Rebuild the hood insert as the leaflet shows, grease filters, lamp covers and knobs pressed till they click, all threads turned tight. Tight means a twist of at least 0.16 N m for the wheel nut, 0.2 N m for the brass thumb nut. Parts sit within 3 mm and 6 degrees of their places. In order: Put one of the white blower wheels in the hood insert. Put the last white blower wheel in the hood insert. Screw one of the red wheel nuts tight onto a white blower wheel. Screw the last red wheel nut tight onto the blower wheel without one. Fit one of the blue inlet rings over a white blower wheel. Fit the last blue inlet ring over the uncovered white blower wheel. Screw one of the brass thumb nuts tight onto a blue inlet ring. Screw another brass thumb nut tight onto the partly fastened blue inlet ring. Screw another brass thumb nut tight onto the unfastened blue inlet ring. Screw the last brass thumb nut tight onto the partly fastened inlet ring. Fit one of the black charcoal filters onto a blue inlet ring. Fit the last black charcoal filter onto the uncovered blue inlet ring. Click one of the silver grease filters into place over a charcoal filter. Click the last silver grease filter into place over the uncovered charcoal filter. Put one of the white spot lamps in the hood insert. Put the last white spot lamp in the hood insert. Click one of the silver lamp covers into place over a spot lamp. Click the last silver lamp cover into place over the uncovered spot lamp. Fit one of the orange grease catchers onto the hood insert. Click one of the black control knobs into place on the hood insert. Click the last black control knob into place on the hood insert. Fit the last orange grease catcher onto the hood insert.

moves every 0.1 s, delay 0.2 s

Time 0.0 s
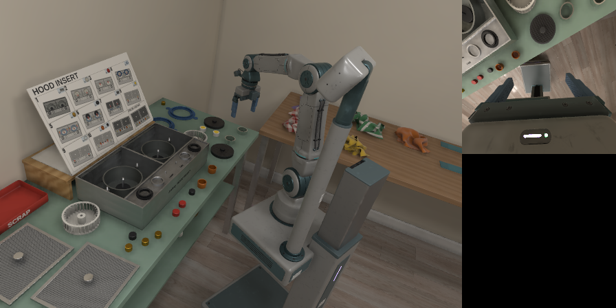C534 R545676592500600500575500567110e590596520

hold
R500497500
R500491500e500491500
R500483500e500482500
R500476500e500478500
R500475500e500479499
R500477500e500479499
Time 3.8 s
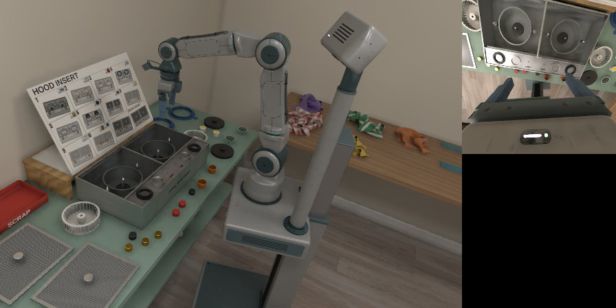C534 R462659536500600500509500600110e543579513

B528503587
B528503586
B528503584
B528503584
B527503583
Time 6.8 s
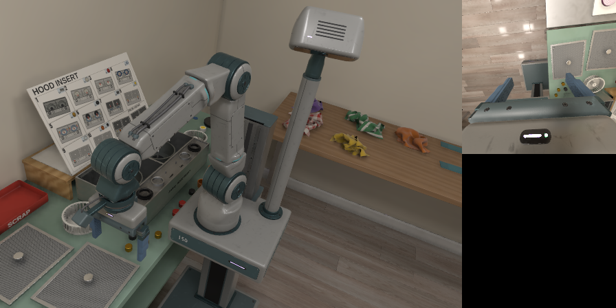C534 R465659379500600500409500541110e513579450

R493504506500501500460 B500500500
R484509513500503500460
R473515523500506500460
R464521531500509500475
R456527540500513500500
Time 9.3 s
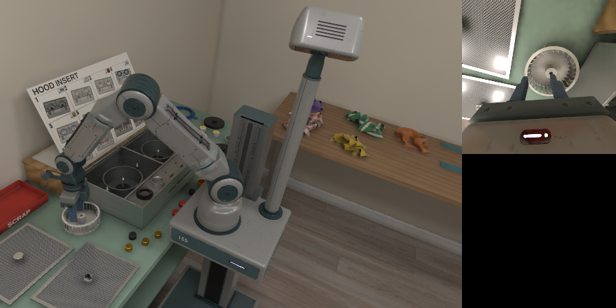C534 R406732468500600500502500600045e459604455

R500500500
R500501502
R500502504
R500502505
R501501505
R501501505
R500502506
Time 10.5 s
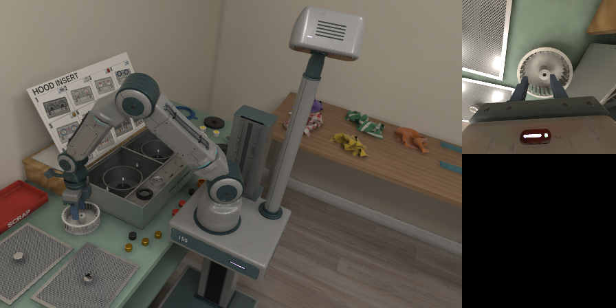C534 R406733472500600500502500600045e458605458

R500504504
R500504504
R500504504
R500504503
R500505501
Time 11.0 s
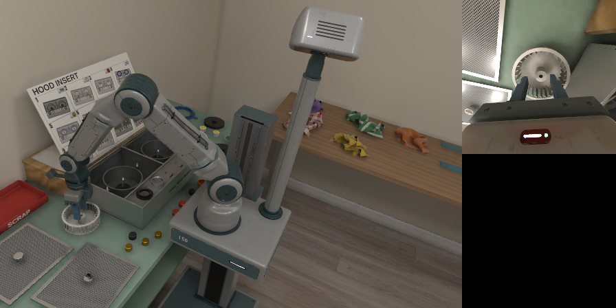C534 R406736475500600500502500600045e456606460

R500506500
R500506500
R500506501
R500506501
R500505500
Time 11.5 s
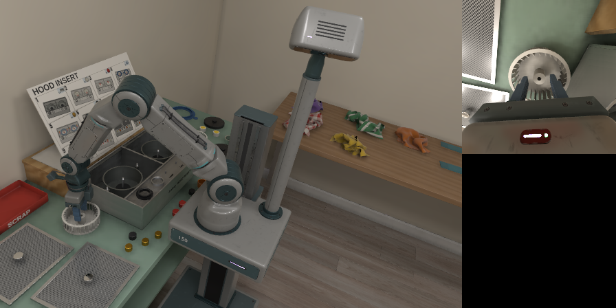C534 R406738475500600500502500600045e455608460

R500505500
R501506500
R500506500
R500506500
R500505500
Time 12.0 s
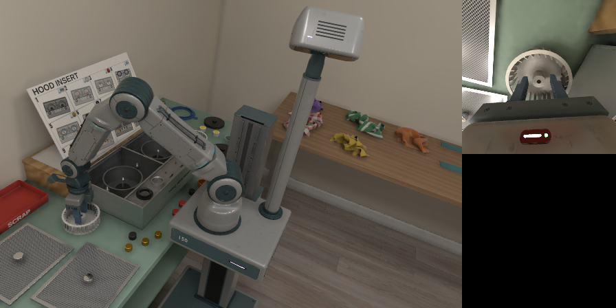C534 R406742475500600500502500600045e453610461

R500505500
R500504500
hold
hold
R500500499500500500460
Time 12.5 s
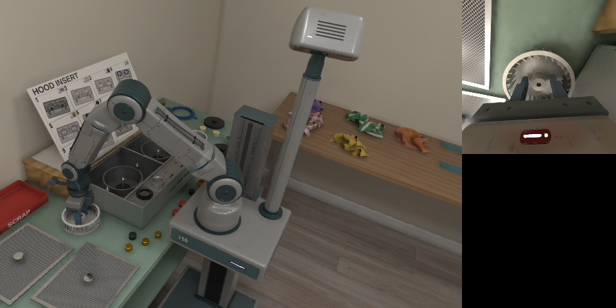C534 R406744475500600500502500600045e451612461

R500500499500500500460
R500500500500500500475
hold
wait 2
R500490500
R500479500
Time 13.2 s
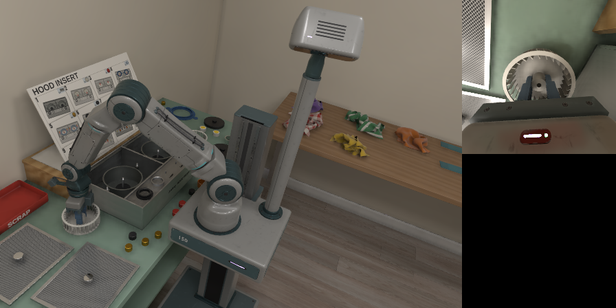C534 R406744475500600500502500600025e451612461

R500463500
R501450500
R501442501
R503443504
R506456514500502500500
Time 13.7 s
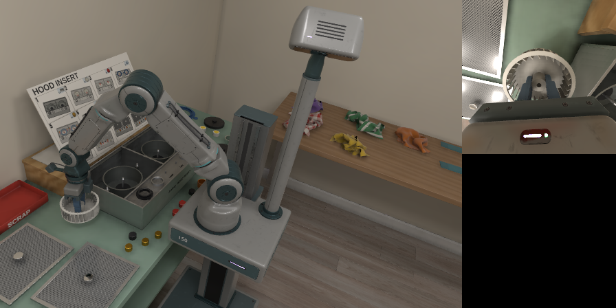C534 R406723475500600500502500600025e463600459

R511472525500504500500
R518487539500508499500
R522496550500512499500
R525500557500516500500
R527501560500519500500
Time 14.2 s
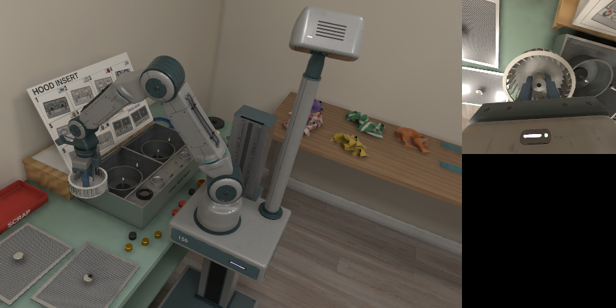C534 R414710491500600500514500599025e473592465

R528504560501519500500
R526509557501517500500
R521516546500513500500
R515521533500509500500
R508522518501505500500
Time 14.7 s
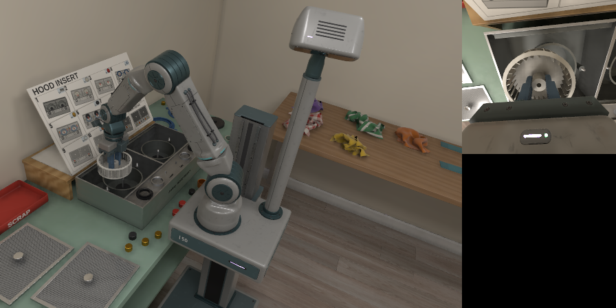C534 R426713519500600500542500591025e473593475

R503519506
R500511501500501500500
R500503500
hold
hold
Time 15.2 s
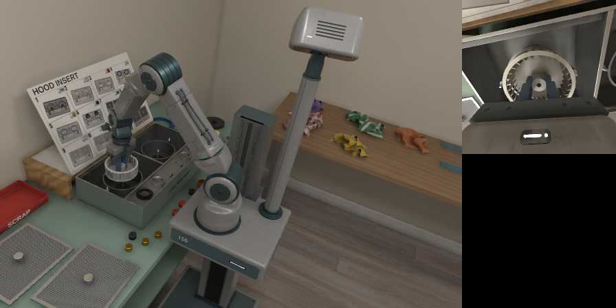C534 R429722526500600500548500587025e468598482

hold
R501500498
R503500496
R503499495
R503499495
R503500495
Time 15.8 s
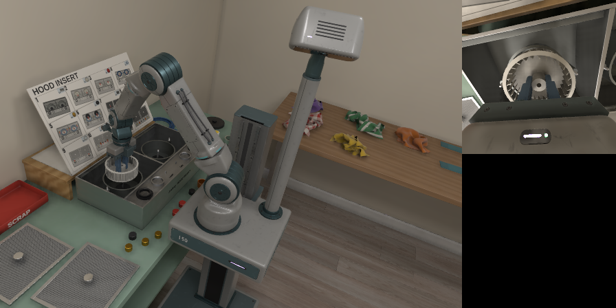C534 R430722525500600500548500588025e469597481

R503500495
R502502497
R500504499
R500506500
R500505500
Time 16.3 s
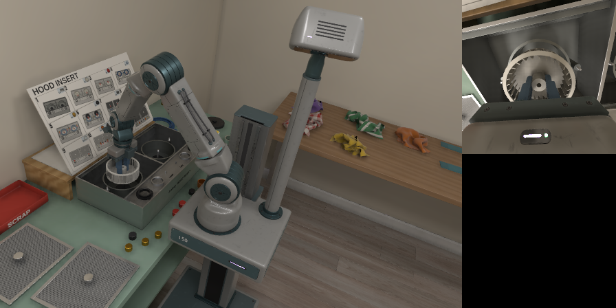C534 R431722523500600500548500588025e469596481

R500505500
R500505500
R500505500
R500505500
R500505500
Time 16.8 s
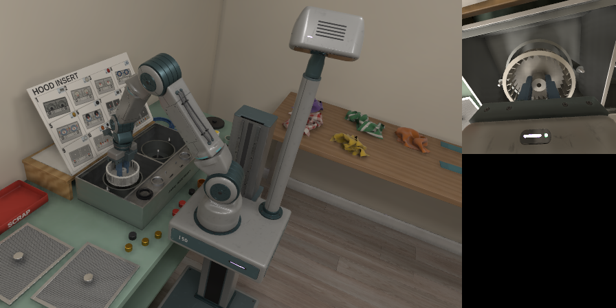C534 R431726523500600500548500587025e467598482

R500505500
R501505500
R501505500
R500505500
R500505500
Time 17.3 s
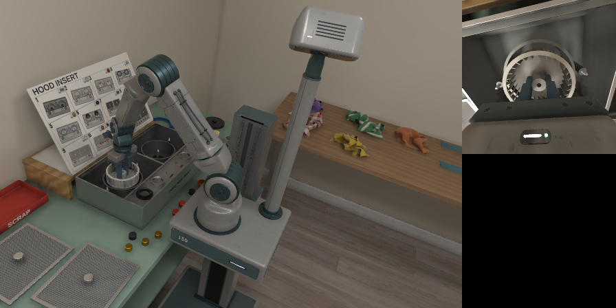C534 R431728523500600500548500588025e466599483

R500505500
R500505500
R500505500
R500505500
R500505500
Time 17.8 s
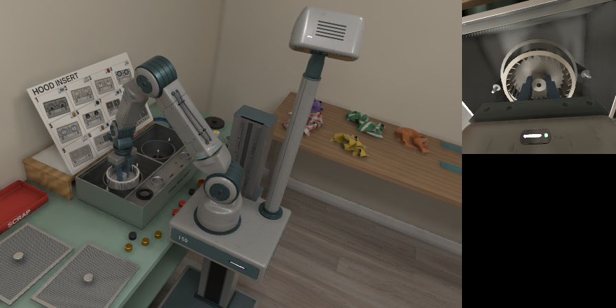C534 R431732523500600500548500587025e464601484

R500505500
R500505500
R500505500
R500505500
R500505499
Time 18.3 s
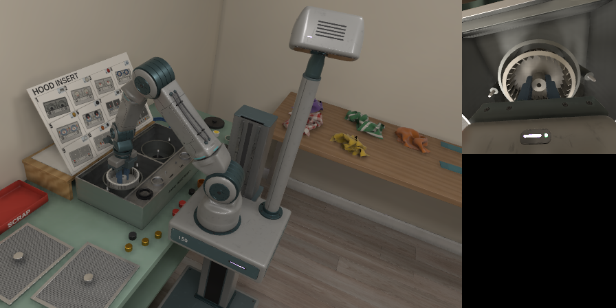C534 R431734523500600500548500588025e463603485

R500505499
R500505500
R500505500
R500505500
R501505500
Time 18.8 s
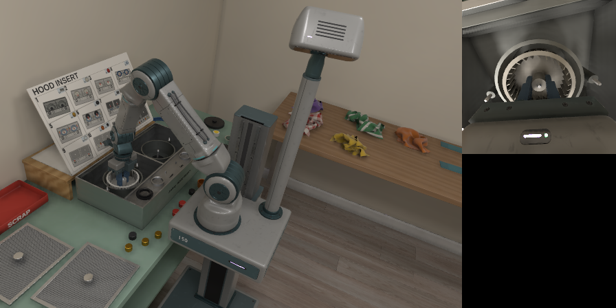C534 R431738523500600500548500588025e461605487

R501505500
R500505500
R500505500
hold
R500500500
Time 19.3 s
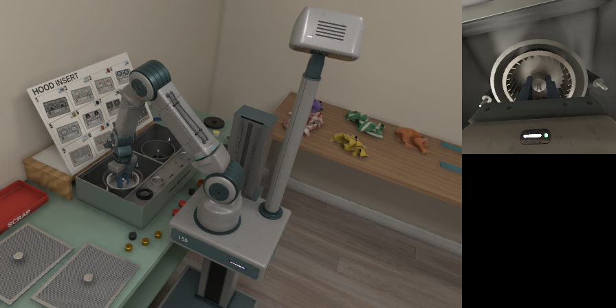C534 R431740523500600500548500587025e460606488

hold
hold
hold
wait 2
R500500500500500500516
hold
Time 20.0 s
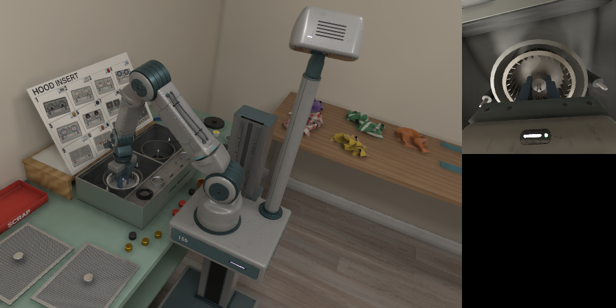C534 R431740523500600500548500588025e460606488

hold
hold
R500496500
R500487500
R501477499
R501467499
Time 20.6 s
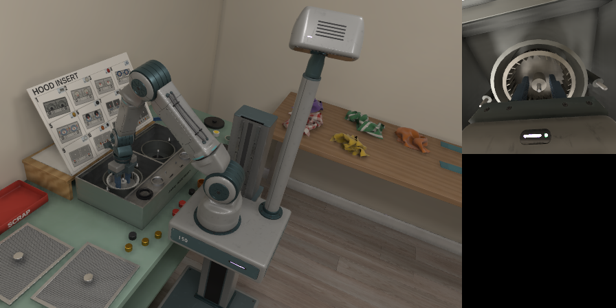C534 R431739523500600500548500588041e460606487

R501458500
R502450501
R506451501
R513463502
R518478503500500499504
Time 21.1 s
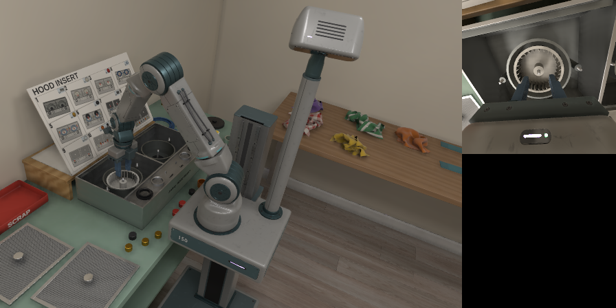C534 R432717523500600500548500588041e474593479

R519491503
R516498502
hold
R502500501
hold
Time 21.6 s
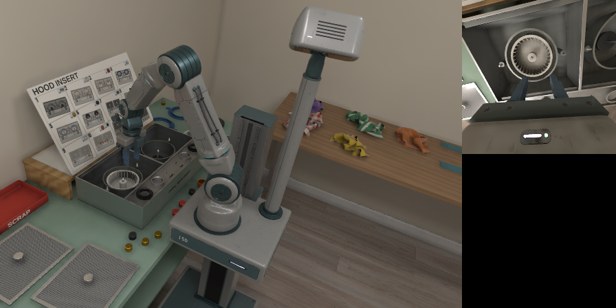C534 R440709524500600500549500587045e481588478

hold
hold
hold
B498500500
B493500500
B484500500
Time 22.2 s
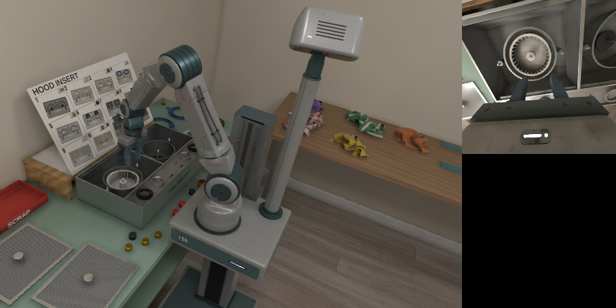C534 R440709524500600500548500587045e481588478

B475500500
B467500500
B459500500
B451500500
B445500500
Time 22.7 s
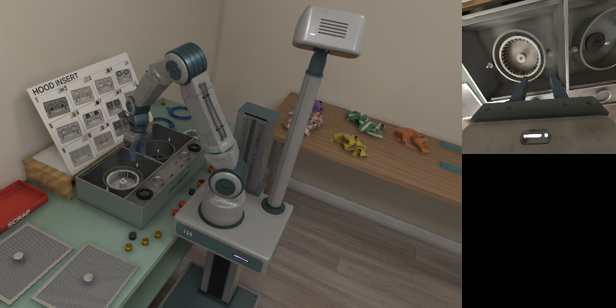C534 R445709534500600500548500587045e485588487

B440500500
B436500500
B433500500
B431500499
B429500499
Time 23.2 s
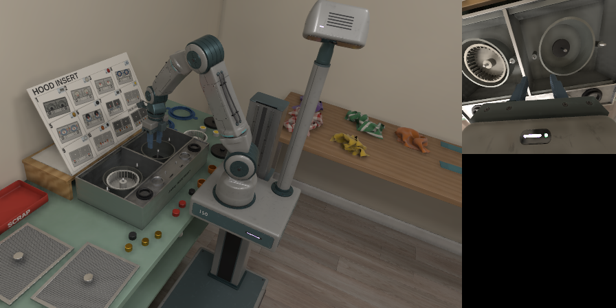C534 R458709564500600500549500587045e501588521

B429500499
B431500500
B434500500
B438500500
B442500499
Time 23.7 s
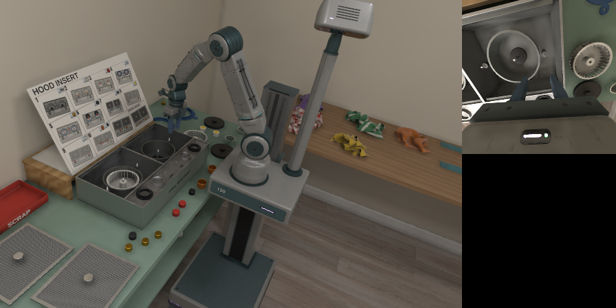C534 R474709599500600500549500587045e516588555

B448500499
R500500499 B454500500
B462500500
B470500500
B478500500
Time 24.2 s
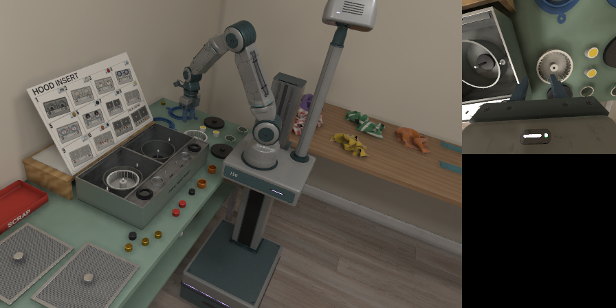C534 R486709625500600500549500587045e527588580

B487500500
hold
hold
R507500496 B500500500
R514503495
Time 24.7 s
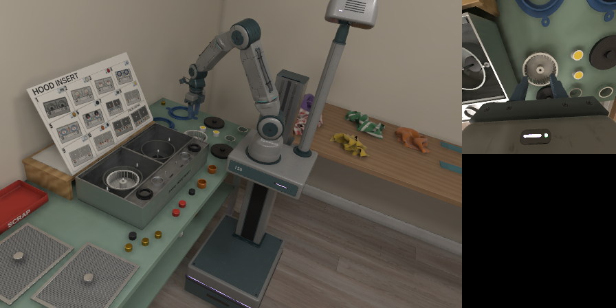C534 R489709633500600500549500587045e530588586

R515514495
R511527496
R506539497500501500500
R503543499
R502536500
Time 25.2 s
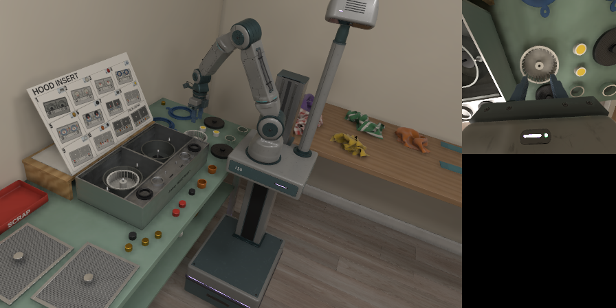C534 R495717630500600500549500587045e527590588

R501524500
R501512499
hold
hold
hold
